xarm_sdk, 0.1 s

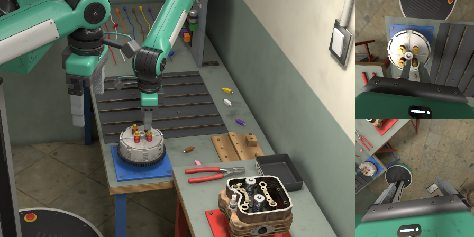R 396 -425 501, 0 0 -100, 0 -100 0, 110. L 402 65 129, 0 0 -100, -30 96 0, 23. Base. Camera 729 -1354 1138, -14 82 -56, 98 20 5
right.set_servo_cartesian([396.1, -424.9, 500.9, -179.9, 0.2, 0.0])
right.set_gripper_position(850)
left.set_servo_cartesian([402.3, 65.2, 128.7, -179.8, -0.3, -162.8])
left.set_gripper_position(177)
base.move(0.0, 0.0, 0.0)

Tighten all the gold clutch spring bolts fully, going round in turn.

right.set_servo_cartesian([394.9, -423.8, 502.0, -179.9, 0.2, 0.0])
left.set_servo_cartesian([401.4, 65.4, 140.5, -179.9, -0.3, -157.0])
base.move(0.0, 0.1, 0.0)
